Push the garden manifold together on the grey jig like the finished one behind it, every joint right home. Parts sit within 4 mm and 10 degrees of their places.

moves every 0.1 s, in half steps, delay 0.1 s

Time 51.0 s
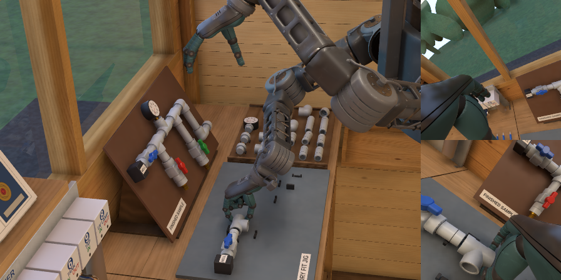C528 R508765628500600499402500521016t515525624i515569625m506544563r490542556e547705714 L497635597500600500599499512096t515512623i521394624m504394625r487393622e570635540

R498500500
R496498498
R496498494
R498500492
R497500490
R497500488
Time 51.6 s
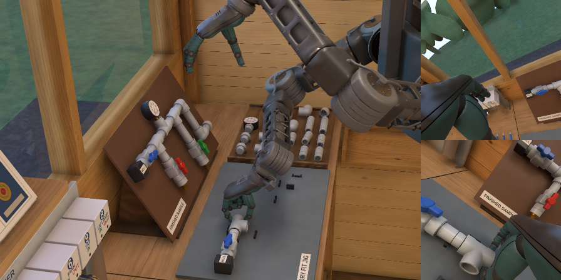C528 R508764627500600499402500520016t515525624i515569625m506544563r490542556e547705713 L497635597500600500599499512096t515512623i521394624m504394625r487393622e570635540

R497498488
R499500488
R499500490
R499500490
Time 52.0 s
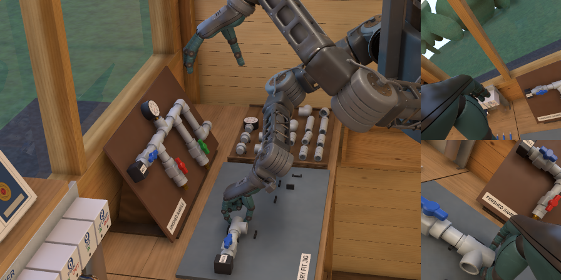C528 R507764624500600499402500520016t515525624i515569625m506544563r490542556e547705710 L497635597500600500599499512096t515512623i521394624m504394625r487393622e570635540

R500500492
hold
R500500502
hold
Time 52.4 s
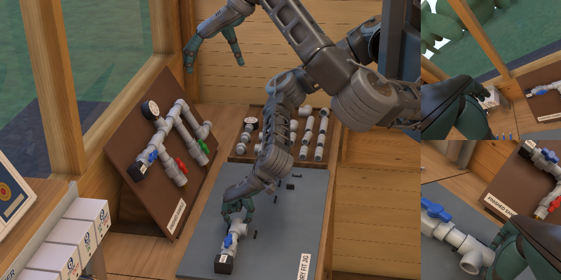C528 R507764623500600499402500521016t515525624i515569625m506544563r490542556e547705709 L497635597500600500599499512096t515512623i521394624m504394625r487393622e570635540

hold
hold
Rt501511498i501489498r500501499
Rt500504499i500496499r500501500
R500500502t500499500i500501500r500499500
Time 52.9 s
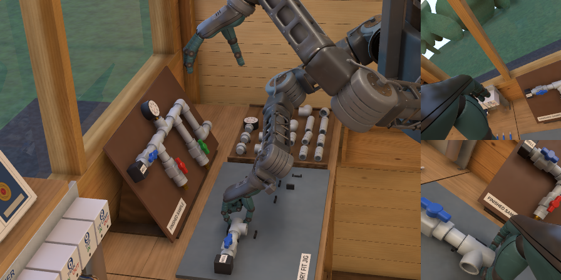C528 R507764624500600499402500520017t515525624i515569625m506544563r490543556e547705709 L497635597500600500599499512096t515512623i521394624m504394625r487393622e570635540

Rt500497500i500503500r500499501
Rt500495500i500504500
hold
Ri500502500m500499503r500499502
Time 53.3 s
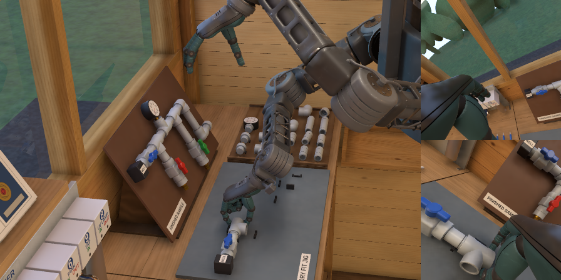C528 R507764624500600499402500520023t515521624i515573625m506544563r490542557e547705709 L497635597500600500599499512096t515512623i521394624m504394625r487393622e570635540

Rt500498500i500502500m500500506r500499505
Rm500500506r500499505
R500498500m500500506r500499506
R500494502m500500505
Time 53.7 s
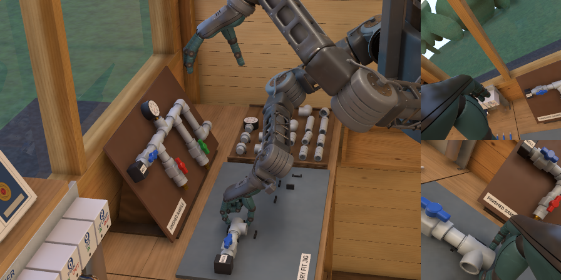C528 R507764624500600499402500520026t514519624i515575625m506544568r490541561e547705709 L497635597500600500599499512096t515512623i521394624m504394625r487393622e570635540

R500482502m500500504r500500503
R500468502502498500500
R502450500502490500500
R504440504500476500500e484468529
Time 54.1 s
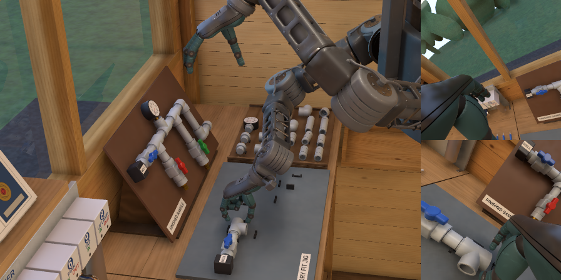C528 R507760624500600500402500519026t514518624i515576625m506544574r490540566e546703711 L497635597500600500599499512096t515512623i521394624m504394625r487393622e570635540

R513438523500458500500
R525444547500442500500
R536460564500434498500
R542478572500434498500
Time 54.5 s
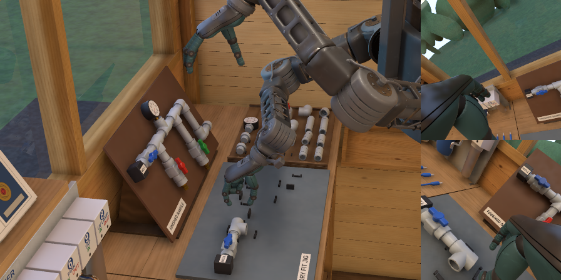C528 R510749628500600500400500493026t514518624i515576625m506544574r490540566e544697723 L497635597500600501599500512096t515512623i521394624m504394625r487393622e570635540

R545492575500434498500e534462626
R547500577500434500500
R543500578500434500500
R545500577500432498500
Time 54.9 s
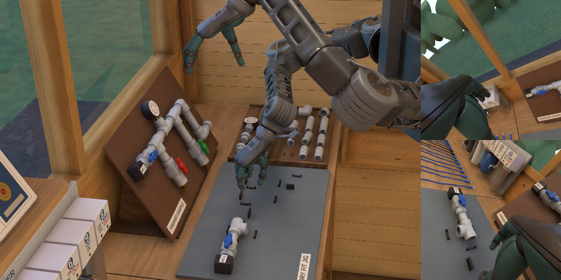C528 R520746646499600499418499443026t514518624i515576625m506544574r490540566e553688754 L497635597500600501599500512096t515512623i521394624m504394625r487393622e570635540

R543500578502432498500
R543502578502434498500
R543502576500434498500
R543502576500436498500
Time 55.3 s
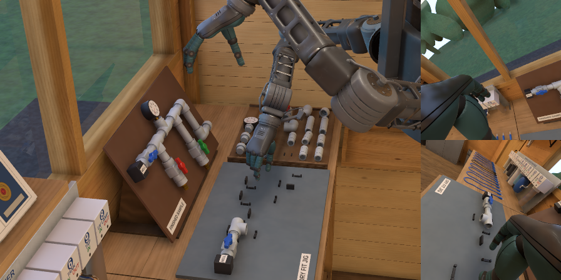C528 R529746662500600500454500411026t514518624i515576625m506544574r490540566e565678771 L497635597500600501599500512096t515512623i521394624m504394625r487393622e570635540

R540502574500436498500
R540502572500436498500
R540500574500434498500
R543500578502434498500
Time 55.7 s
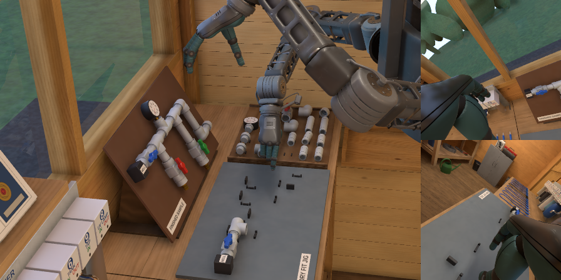C528 R537746675500600499492499400026t514518624i515576625m506544574r490540566e574674778 L497635597500600501599499512096t515512623i521394624m504394625r487393622e570635540

R543500578502432498500
R545502577502432498500
R545502577502432498500
R545502579502432498500
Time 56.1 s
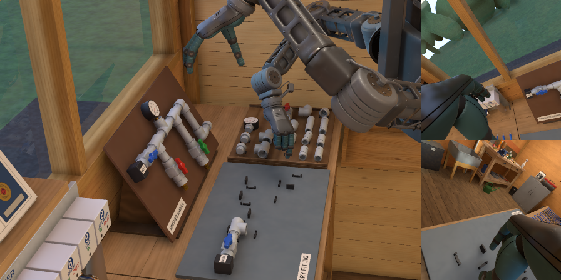C528 R545745690499600499538499408026t514518624i515576625m506544574r490540566e582672783 L497635597500600501599499512096t515512623i521394624m504394625r487393622e570635540

R545502579502432498500
R545502579502432498500
R543506578502432498500
R543512578504432498500
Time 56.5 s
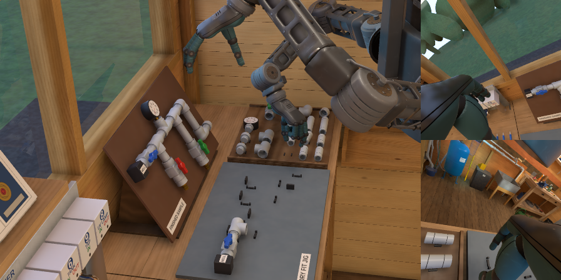C528 R555745706499600498576499435026t514518624i515576625m506544574r490540566e588670785 L497635597500600501599499512096t515512623i521394624m504394625r487393622e570635540

R536522566504438498500
R527530552504448500500e500496502
R516534533502468500500
R509530517502486500500
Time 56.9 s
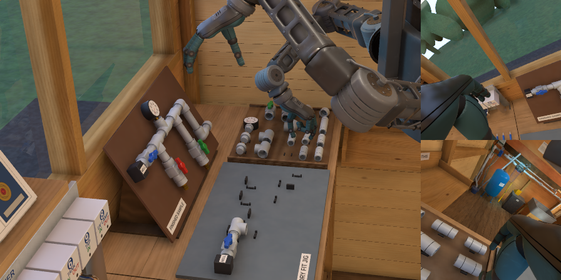C528 R562750721500600499597500476026t514518624i515576625m506544574r490540566e590670786 L497635597500600501599499512096t515512623i521394624m504394625r487393622e570635540

R504520508
hold
hold
hold
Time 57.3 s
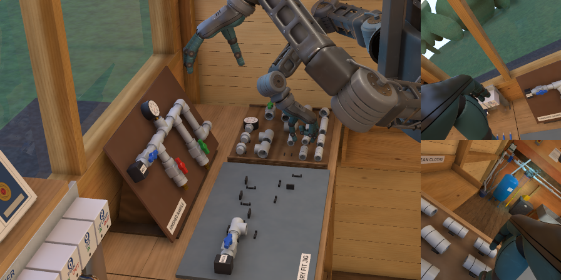C528 R563754722500600499598500479026t514518624i515576625m506544574r490540566e590670786 L497635597500600500599499512096t515512623i521394624m504394625r487393622e570635540

R500512500t500501500i500499500
R500524500t501505500i501495500m500500499r500500499
R500532498500498498500t500503500i500496500m500500501r500500501
R500534498t500505500i500496500m500499500r501500500
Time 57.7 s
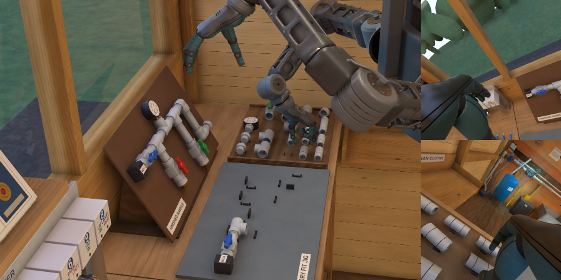C528 R563758722500600499598499479021t515522624i515572625m506544573r490540565e588672786 L497635597500600500599499512096t515512623i521394624m504394625r487393622e570635540

R500536500t500499500i499500500m500500501r500500501
R500532500t501505499i501494499m500500499r500500499
R500524500t500499500i500501500m500500501r499500500
R500516500
